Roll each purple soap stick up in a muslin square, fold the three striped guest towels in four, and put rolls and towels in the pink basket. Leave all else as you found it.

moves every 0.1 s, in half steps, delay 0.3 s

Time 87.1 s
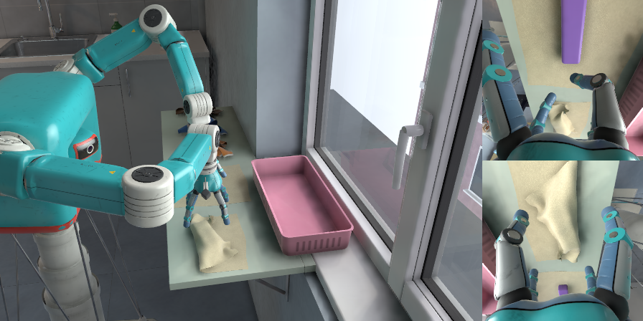C528 R476667492500600500424500565126t500428623i573500622m500571623r426500622e455610422 L468667551500600500558500581035t500524623i596500609m500476623r408500612e436565594

R496498500501494498500t500513500i487500500m500488500r513500500
R493502501500488496500i487500500m500488500
R491504500501482494500t500510500i488500500m500489500r511500500
R490504502501478494500t500506500i490500500m500489500r511500500
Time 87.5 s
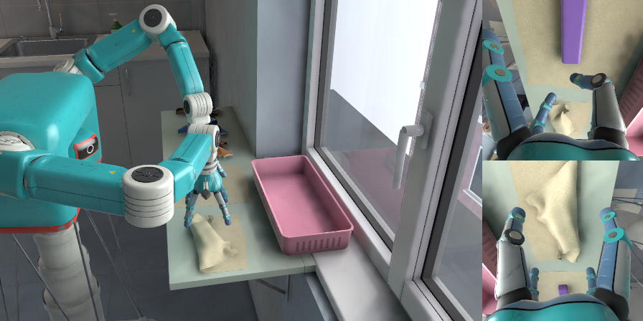C528 R476667492500600500423500564126t500430624i570500623m500570623r430500623e455610422 L468667551500600500558500581035t500524623i596500609m500476623r408500612e436565594

R490506502501476494500t500505500i495500500m500496500r505500500
R488506501503474495500t500505500i495500500m500496500r505500500
R489506499503476495500t500503500i498500500m500499500r501500500
R489504499502476492500i488500500m500488500r512500500
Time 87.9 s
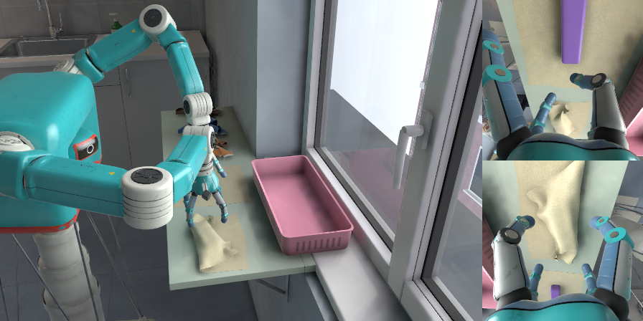C528 R474668492504600501415503552099t500442624i555500623m500555624r444500623e455611421 L468667551500600500558500581035t500524623i596500609m500476623r408500612e436565594

R493502501501480494500t500499500i499500500m500498500r502500500
R495502502502488496500t500503500i493500500m500494500r507500500
R496500500501494498500t500502500i504500500m500504500r496500500
Rr497500500
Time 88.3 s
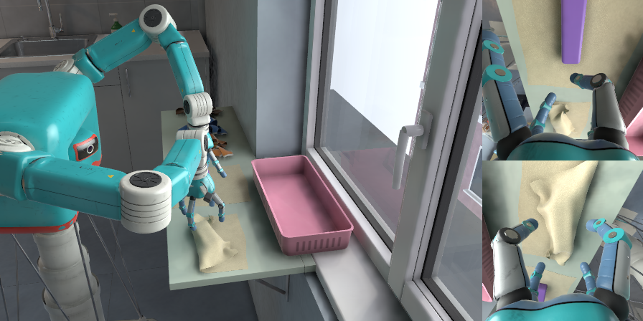C528 R473670492509600504407507536090t500446624i549500623m500550624r450500623e454612419 L468667551500600500558500581035t500524623i596500609m500476623r408500612e436565594

hold
hold
R500508500500502500500
R502518501
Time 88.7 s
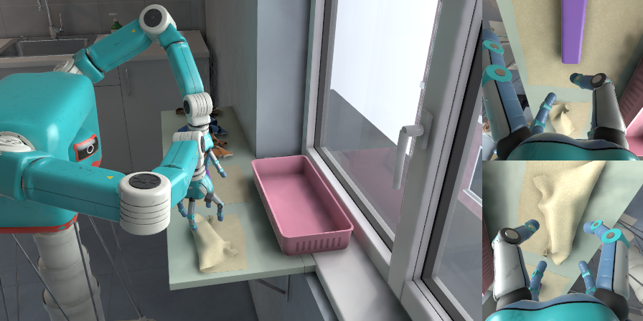C528 R472671492510599505405508532090t500448624i550500623m500551624r449500623e454612419 L468667551500600500558500581035t500524623i596500609m500476623r408500612e436565594

R504526502500504500500
R505532503500506500500
R505532503
R504530502500502500500
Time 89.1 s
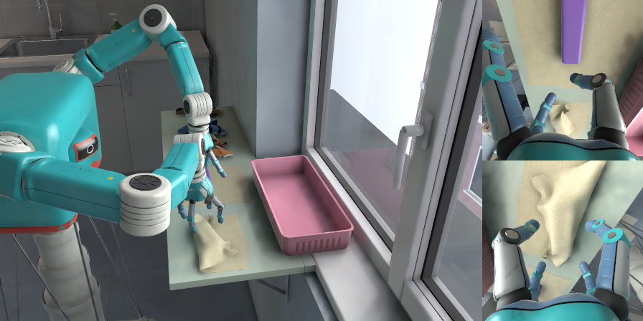C528 R473674493510599504406508533091t500448624i551500623m500552624r449500623e454614419 L468667551500600500558500581035t500524623i596500609m500476623r408500612e436565594

R502524501
R500518500
R500518500
R500516500
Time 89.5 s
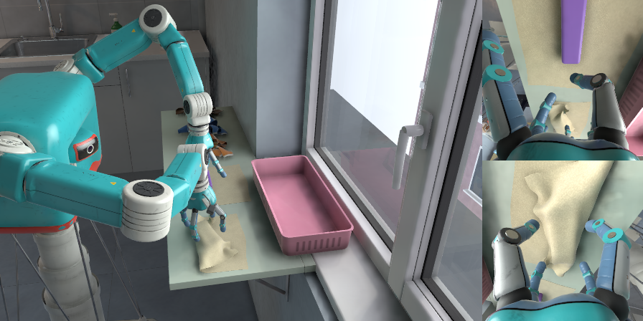C528 R474681493509599504407507535091t500448624i551500623m500552624r449500623e454618421 L468667551500600500558500581035t500524623i596500609m500476623r408500612e436565594

R500512500
R498508499
hold
R497498501
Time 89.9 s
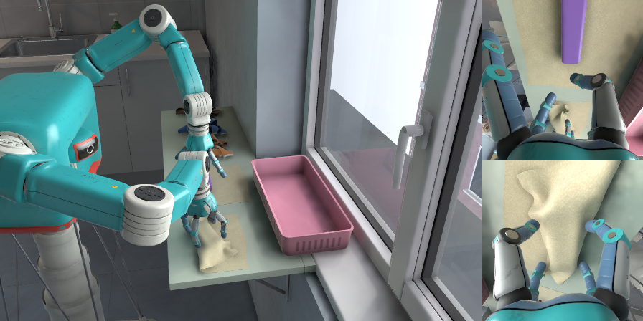C528 R474685493509599504407507535091t500448624i551500623m500552624r449500623e454620421 L468667551500600500558500581035t500524623i596500609m500476623r408500612e436565594

hold
hold
Rt500505500i496500500m500497500r504500500
Rt500506500i495500500m500496500
Ri495500500r504500500
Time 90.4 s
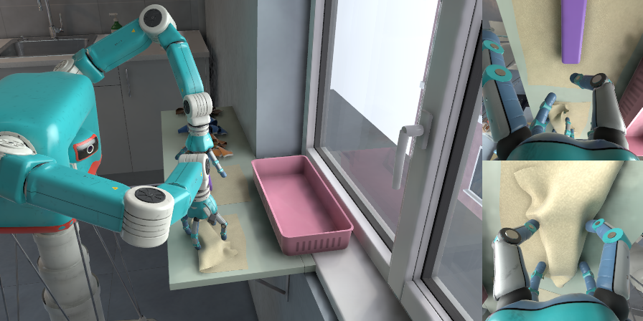C528 R474686493509599504407507535091t500448624i551500623m500552624r449500623e454621421 L468667551500600500558500581035t500524623i596500609m500476623r408500612e436565594

Ri495500500m500496500r505500500
Ri495500500m500496500r505500500
Ri495500500m500496500r505500500
Rt500503500i495500500m500496500r505500500
Rt500504500i495500500m500495500r505500500
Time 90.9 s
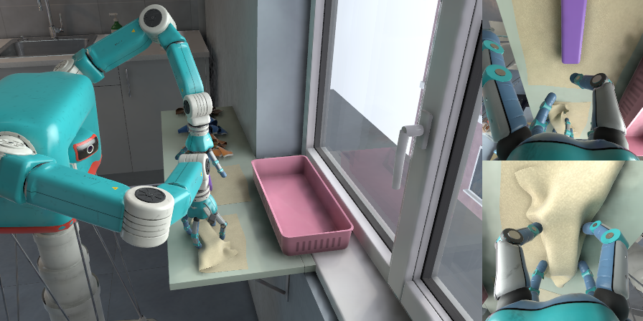C528 R474686493509599504407507535080t500453624i545500623m500547624r454500623e454621421 L468667551500600500558500581035t500524623i596500609m500476623r408500612e436565594

Rt500504500i495500500m500495500r505500500
Rt500505500i495500500m500495500r505500500
Rt500505500i495500500m500495500r505500500
Rt500505500i495500500m500495500r505500500
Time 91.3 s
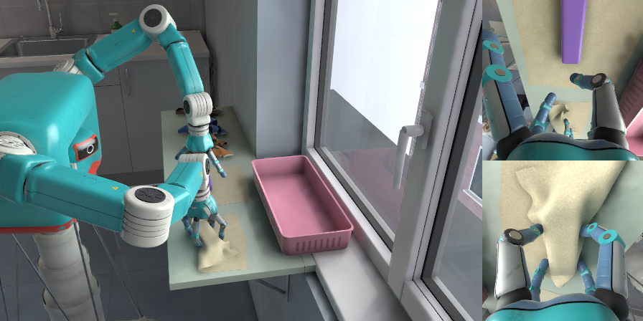C528 R474686493509599504407507535072t500457624i541500623m500542624r460500623e454621421 L468667551500600500558500581035t500524623i596500609m500476623r408500612e436565594

Rt500506500i495500500m500494500r505500500
Rt500506500i495500500r506500500
Rt500506499m500494499
Rt500507499i494500499m500493499r506500499
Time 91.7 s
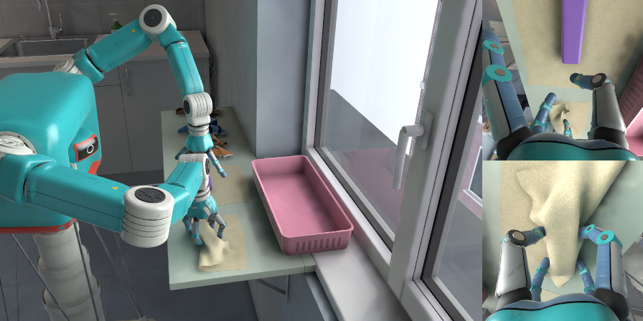C528 R474686493509599504407507535064t500462624i537500624m500540624r463500624e454621421 L468667551500600500558500581035t500524623i596500609m500476623r408500612e436565594

Ri498500499m500497499r503500499
Rt500508498i489500497m500489497r511500497
Rt500515496i479500494m500479494r521500494
Rt500520493i471500490m500471490r528500489
hold
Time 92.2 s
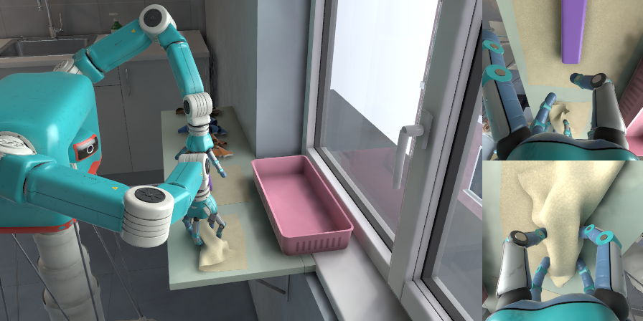C528 R474686493509599504407507535062t500464624i538500623m500540624r464500624e454621421 L468667551500600500558500581035t500524623i596500609m500476623r408500612e436565594

Rr527500490
R498498499501502498500
hold
hold
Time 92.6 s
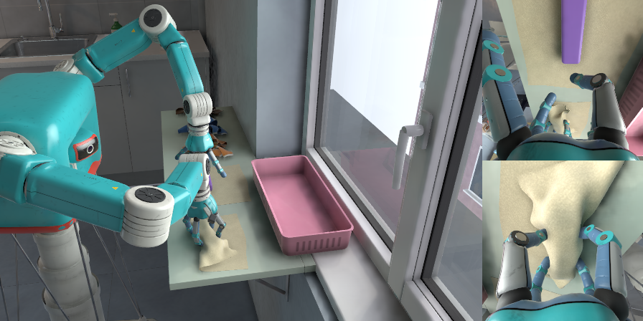C528 R474686493509600504407507535057t500466623i537500623m500537623r466500623e454621421 L468667551500600500558500581035t500524623i596500609m500476623r408500612e436565594

hold
hold
hold
hold
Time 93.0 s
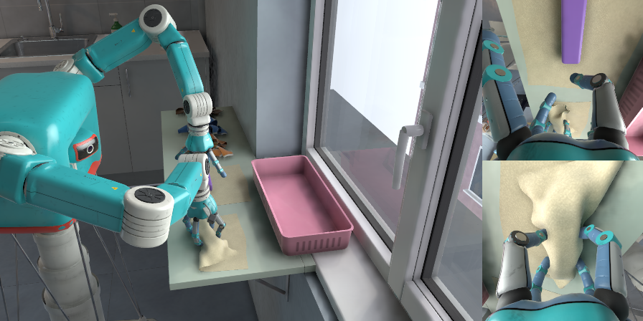C528 R474686493510599504407508536057t500466623i537500623m500537623r466500623e454621421 L468667551500600500558500581035t500524623i596500609m500476623r408500612e436565594

hold
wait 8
R496498503500504500500
R491498504500510500500
R488498505500516500500
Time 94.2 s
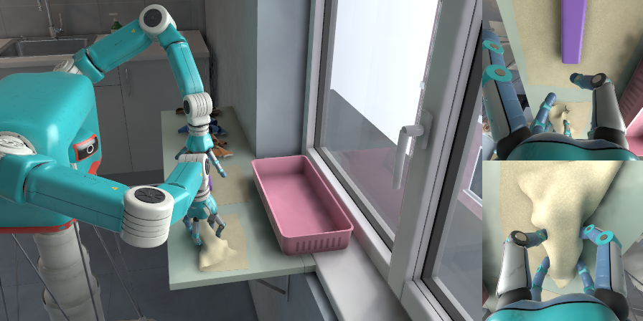C528 R474686493510599504407507536057t500466623i537500623m500537623r466500623e454621421 L468667551500600500558500581035t500524623i596500609m500476623r408500612e436565594

R486498506501520498500
R483498507501522498500e502502510
R483498507500524500500e502502510
R485498508500522500500e502502510
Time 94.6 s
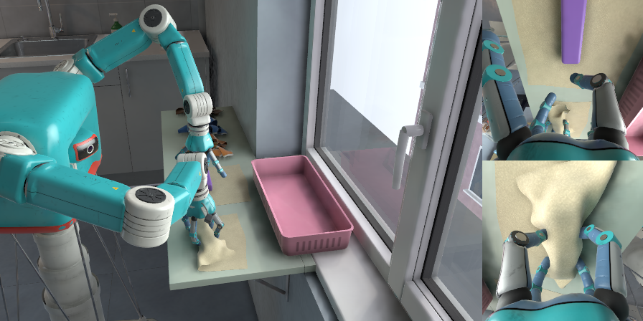C528 R473686494510599503410507543057t500466623i537500623m500537623r466500623e454621422 L468667551500600500558500581035t500524623i596500609m500476623r408500612e436565594

R485498508500522500500
R485498508500522500500
R487498507500520500500
R493496505500512509500
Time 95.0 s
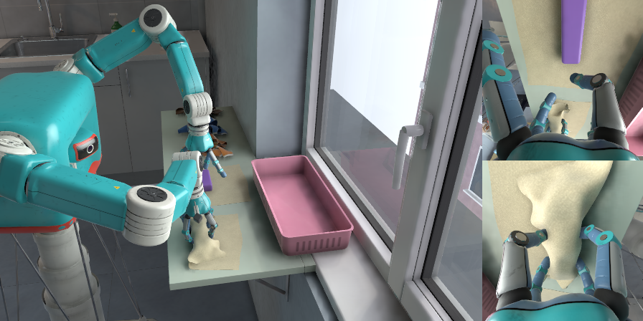C528 R469686496510599502420507559056t500467623i537500623m500536622r466500623e454622424 L468667551500600500558500581035t500524623i596500609m500476623r408500612e436565594

R499494502500504518500
R504494500501502521500
R506494501501500521500
R506494501500500522500
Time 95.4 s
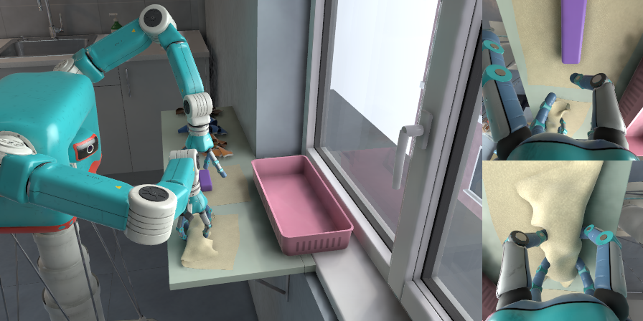C528 R468686497505600500427504568055t500467623i537500623m500536622r466500623e454623426 L468667551500600500558500581035t500524623i596500609m500476623r408500612e436565594

R506494501498500521500
R506494501498500521500
R504494500500500522500
R504494500500500522500
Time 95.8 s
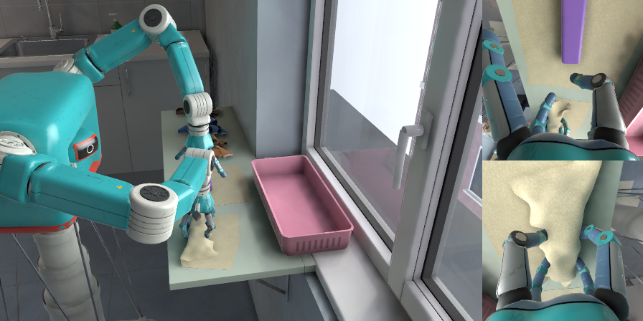C528 R469686497489599500428492569055t500467623i537500623m500535622r466500623e455623428 L468667551500600500558500581035t500524623i596500609m500476623r408500612e436565594

R506496501500500522500
R506496501499500520500
R504496500499500520500
R507496499500500522500
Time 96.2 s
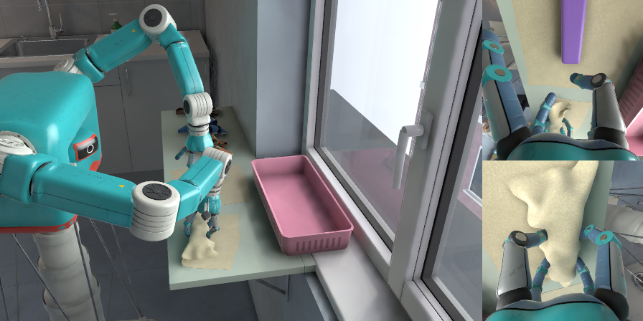C528 R470685497471596499430480569055t500467623i537500623m500535622r466500623e455625432 L468667551500600500558500581035t500524623i596500609m500476623r408500612e436565594

R506498501500500522500
R506498501498500521500
R506498501498500521500
R504498500501500521500
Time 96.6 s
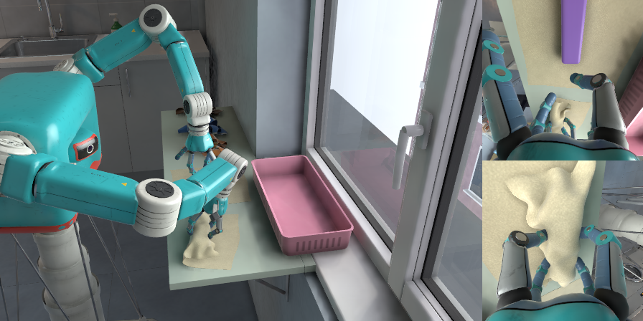C528 R471685497456590499435468569055t500467622i537500623m500535622r466500623e455626438 L468667551500600500558500581035t500524623i596500609m500476623r408500612e436565594

R504498500501500521500
R507500499498500521500
R506500501498500521500
R504500500498500517500
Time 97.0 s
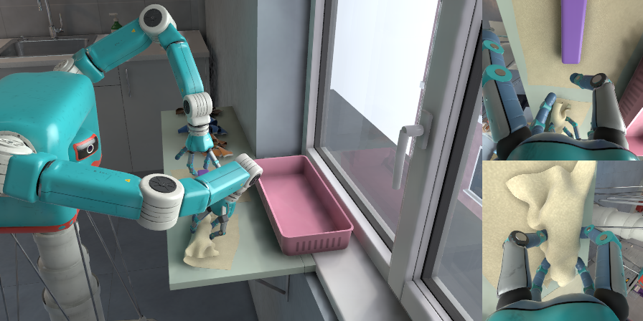C528 R472685497442581499441458569055t500467622i537500623m500535622r466500623e455628446 L468667551500600500558500581035t500524623i596500609m500476623r408500612e436565594

R501500498499500511500
hold
hold
hold
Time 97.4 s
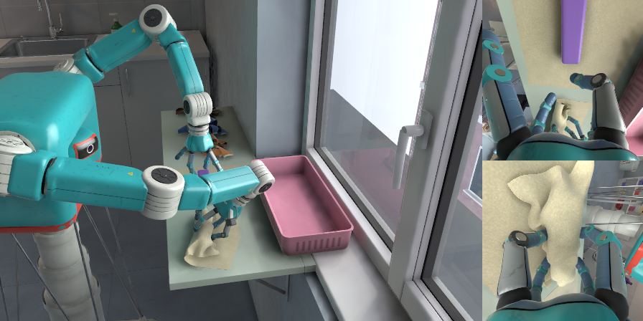C528 R474685497430572499448450569055t500467622i537500623m500535622r467500623e453629457 L468667551500600500558500581035t500524623i596500609m500476623r408500612e436565594

R504498500t500515495i474500491m500478493r523500492
R511496501498500495500t500506498i486500496m500489497r511500497
R513494500499500493500t500495500i499500499m500502500r497500500
R512494499501500494500t500492501i505500500m500506501r492500501
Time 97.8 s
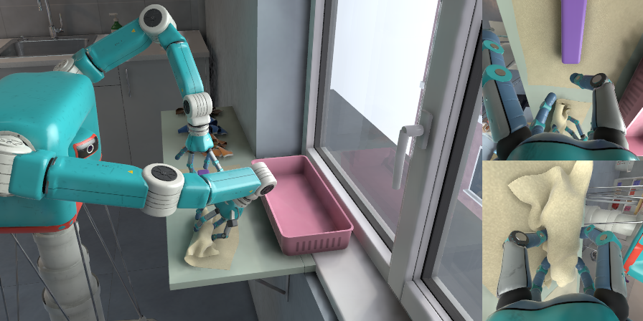C528 R474685497430571499448450569055t500467622i537500623m500535622r467500623e453628459 L468667551500600500558500581035t500524623i596500609m500476623r408500612e436565594

R511494501500500496500t500492501m500507501r492500501
R511494501498500495500t500494501i505500500m500506501r493500501
R509494500499498493500t500498500i502500500m500502500r497500500
R509494500501500494500
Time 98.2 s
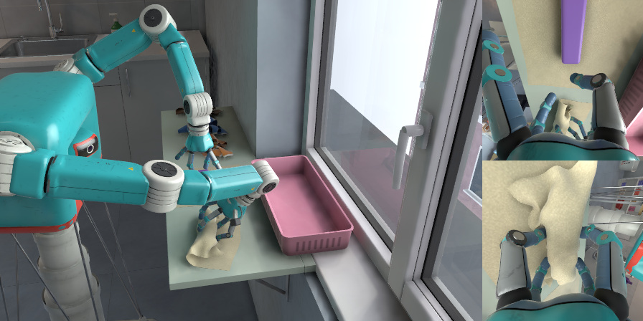C528 R477685497432574499446452569065t500461623i539500623m500539623r462500623e453627461 L468667551500600500558500581035t500524623i596500609m500476623r408500612e436565594

Rr501500500
Rt500501500r501500500
hold
hold
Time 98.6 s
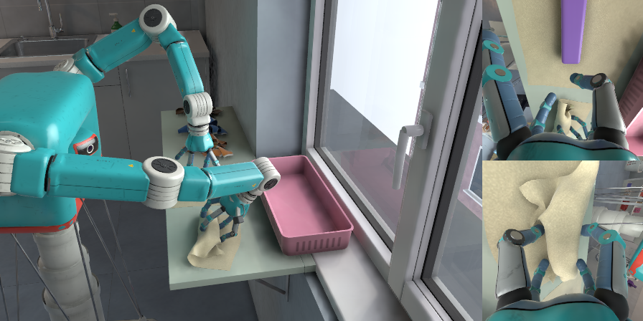C528 R479684497435576498444454569071t500458623i542500623m500542623r458500624e453626461 L468667551500600500558500581035t500524623i596500609m500476623r408500612e436565594

hold
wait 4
R498496499500500491500t500498500i501500500m500501500r498500500
R498494499500500482500t500494500i505500500m500506500r494500500
R496494498501500476500
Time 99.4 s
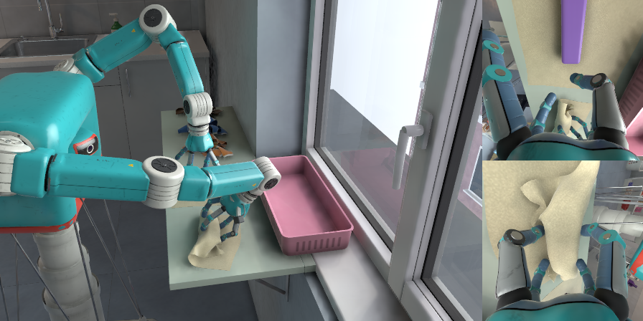C528 R479684497435576499444454569070t500458623i542500623m500542623r458500624e453626461 L468667551500600500558500581035t500524623i596500609m500476623r408500612e436565594

R494494499500500473500e510488436
R494492499501500471500
R496492500502500470500i501500500
R494496499502500470500
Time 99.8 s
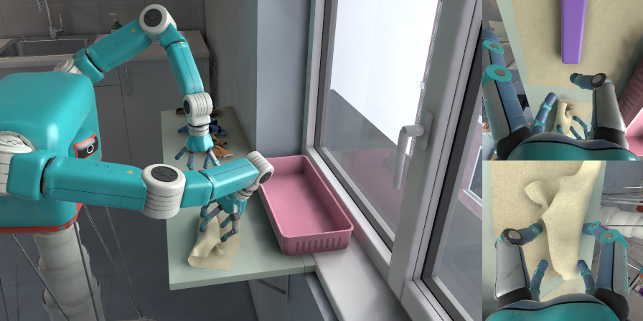C528 R479684497447585499438463569080t500453623i546500623m500546623r454500624e455625451 L468667551500600500558500581035t500524623i596500609m500476623r408500612e436565594

R494496499502500470500
R494498499502500470500
R494498499500500469500
R492498498500500469500e499484470
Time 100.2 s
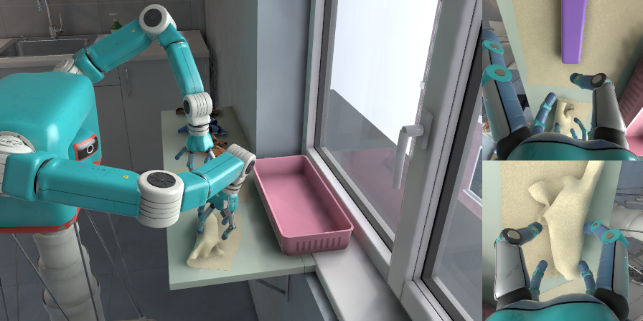C528 R479683497471596499430480569082t500452623i547500623m500548623r453500624e456622436 L468667551500600500558500581035t500524623i596500609m500476623r408500612e436565594

R491498500502500470500
R491500500502500470500
R492500498501500471500
R494500499501500476500
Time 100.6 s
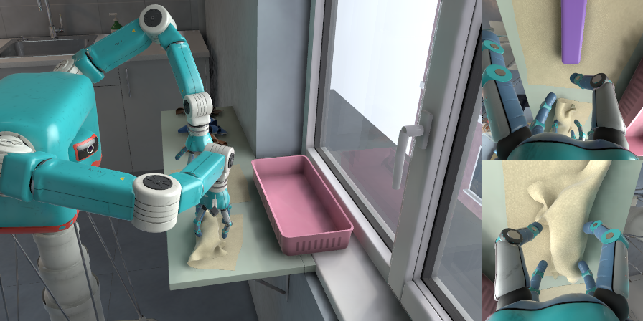C528 R478683497495600500428496569082t500452623i547500623m500548623r452500624e456619430 L468667551500600500558500581035t500524623i596500609m500476623r408500612e436565594

R496500498502500483500
hold
R497498501499500497500
hold
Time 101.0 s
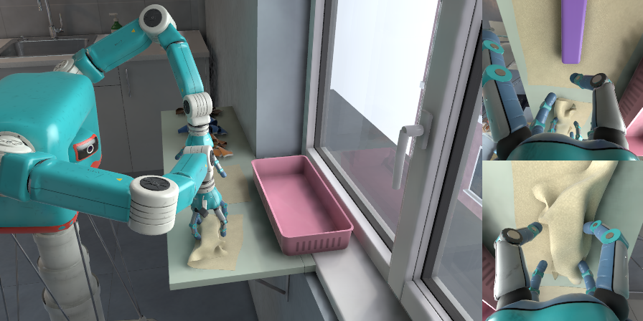C528 R478684497513599501428509569082t500452623i548500623m500548623r452500624e455618427 L468667551500600500558500581035t500524623i596500609m500476623r408500612e436565594

hold
R496498498500498500500
R494500499501496498500
R492502498500496496500
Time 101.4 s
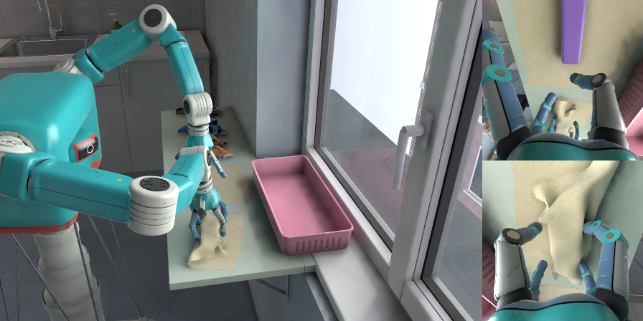C528 R477684497514599500428510569082t500452623i548500623m500548623r452500624e455618427 L468667551500600500558500581035t500524623i596500609m500476623r408500612e436565594

R490504497500496496500
R494506499500496496500
R496508498
R497506501500500500500
